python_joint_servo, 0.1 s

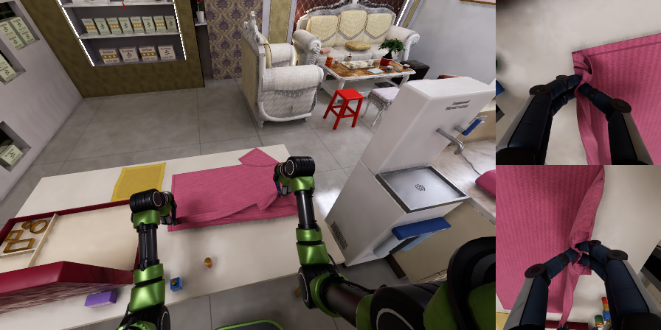R joints 4 15 107 13 -84 162, 595 -228 159, 0 0 -100, -96 -30 0, 0, tips 0 -8 145, 12 5 146, -12 5 146. L joints 6 10 102 12 -76 163, 571 246 85, -6 0 -100, 97 -22 -5, 0, tips 0 8 145, 12 -4 146, -12 -5 147. Torso joints 644. Base. Head -9 46. Camera 114 -12 851, 69 -10 -72, -15 -99 0
right.servo_j([0.063, 0.266, 1.864, 0.230, -1.468, 2.832])
right.gripper.move(0.000)
right.move_thumb(0.000, -0.008, 0.145)
right.move_index(0.012, 0.005, 0.146)
right.move_middle(-0.012, 0.005, 0.146)
left.servo_j([0.097, 0.171, 1.776, 0.208, -1.332, 2.838])
left.gripper.move(0.000)
left.move_thumb(0.000, 0.008, 0.145)
left.move_index(0.012, -0.004, 0.146)
left.move_middle(-0.012, -0.005, 0.147)
torso.move(0.644)
base.move(0.000, 0.000, 0.000)
head.move(-0.148, 0.799)

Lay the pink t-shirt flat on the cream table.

right.servo_j([0.054, 0.321, 1.723, 0.227, -1.378, 2.819])
right.gripper.move(0.001)
right.move_thumb(0.000, 0.020, 0.127)
right.move_index(0.012, -0.016, 0.135)
right.move_middle(-0.012, -0.017, 0.134)
left.servo_j([0.095, 0.228, 1.688, 0.205, -1.348, 2.842])
left.move_thumb(0.000, -0.020, 0.128)
left.move_index(0.012, 0.017, 0.134)
left.move_middle(-0.012, 0.019, 0.133)
head.move(-0.146, 0.799)
